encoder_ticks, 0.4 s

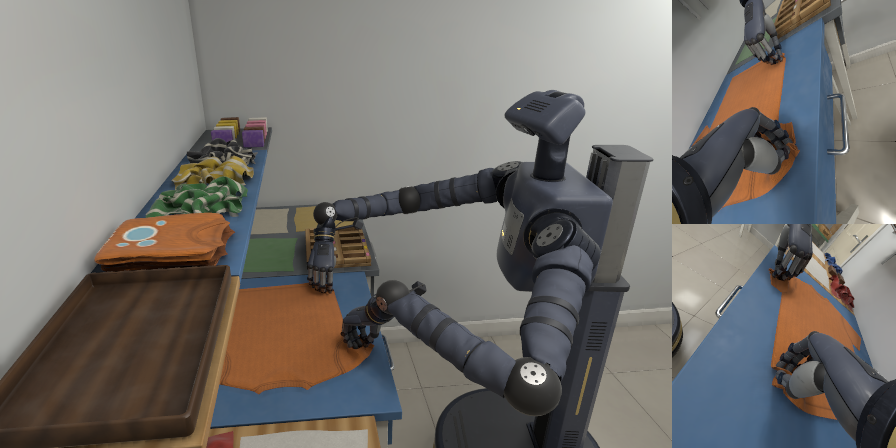R joints 70 20 -66 62 97 -73 -57, 613 -46 815, 0 1 -100, 0 100 1, 0, tips 16 45 121, 21 60 125, 4 60 124, -12 57 122, -28 59 109. L joints 43 60 -47 115 72 -61 -4, 491 213 816, 1 0 -100, -67 74 0, 0, tips 14 -48 120, 21 -58 125, 5 -59 125, -12 -55 122, -28 -57 109. Torso joints 591. Base. Camera 461 1144 1556, 10 -91 -41, -100 -9 -2
2845,2277,1292,2749,3146,1219,1400,0,16,45,121,21,60,125,4,60,124,-12,57,122,-28,59,109,2537,2732,1508,3354,2871,1350,2006,0,14,-48,120,21,-58,125,5,-59,125,-12,-55,122,-28,-57,109,591,0,0,2048

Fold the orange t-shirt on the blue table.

2845,2285,1288,2777,3135,1226,1419,1,19,66,110,20,45,119,5,54,122,-12,56,122,-28,58,109,2539,2731,1507,3365,2859,1347,2017,0,19,-68,110,20,-42,119,5,-52,122,-12,-54,122,-28,-56,109,591,0,0,2048
